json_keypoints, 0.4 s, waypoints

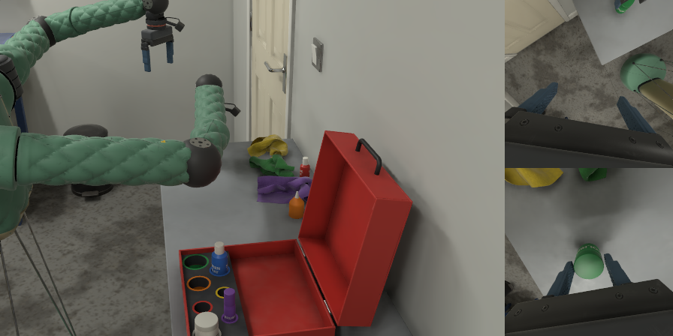R 686 329 52, 0 0 -100, 1 -100 0, 56. L 538 542 283, 0 0 -100, -64 -77 0, 110. Base. Camera 532 -1376 831, 15 88 -45, 99 -17 1
{"right": {"points": [686.7, 329.5, 171.8, 686.1, 366.9, 51.6, 686.5, 291.1, 51.9]}, "left": {"points": [538.8, 541.8, 403.3, 496.8, 491.9, 283.5, 580.2, 591.6, 283.2]}, "base": [0.0, 0.0, 0.000]}

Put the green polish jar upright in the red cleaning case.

{"right": {"points": [686.8, 329.0, 171.6, 686.2, 362.9, 51.6, 686.5, 294.6, 51.7]}, "left": {"points": [539.0, 541.6, 403.4, 496.8, 491.6, 283.6, 580.2, 591.3, 283.2]}}
